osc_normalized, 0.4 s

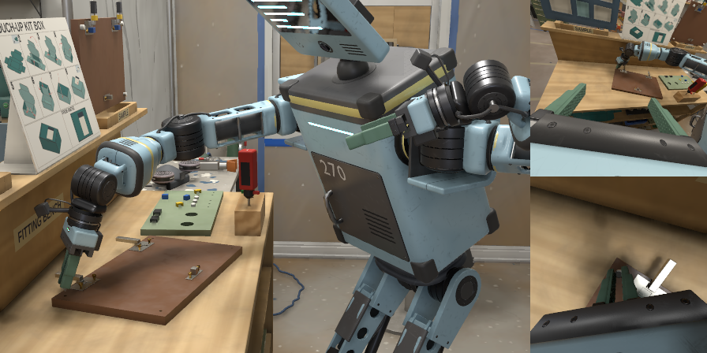R 720 -133 53, 34 -2 -94, -7 -100 0, 12. L 330 331 397, 61 -69 -39, -75 -66 -1, 110. Base. Camera 1011 1200 600, -48 -84 -24, -87 50 0

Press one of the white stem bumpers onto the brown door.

[0.003, 0.002, -0.084, 0.000, 0.000, 0.000, 1.00, 0.000, 0.000, 0.000, 0.000, 0.000, 0.000, -1.00, 0.000, 0.000, 0.000]
